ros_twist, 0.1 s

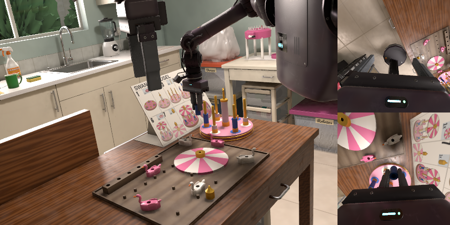R 279 -642 152, 0 0 -100, 61 -79 0, 21. L 444 159 478, 0 0 -100, 21 -98 0, 110. Base. Camera 423 702 586, -1 -95 -31, -99 6 -13

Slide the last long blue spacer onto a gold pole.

right_twist: {linear: {x: -0.155, y: -0.131, z: 0.140}, angular: {x: 0.00, y: 0.00, z: 0.00}}
right_gripper: {position: 0.001}
left_twist: {linear: {x: -0.004, y: -0.001, z: 0.002}, angular: {x: 0.00, y: 0.00, z: 0.00}}
left_gripper: {position: 0.110}
cmd_vel: {linear: {x: 0.000, y: 0.000}, angular: {z: 0.00}}
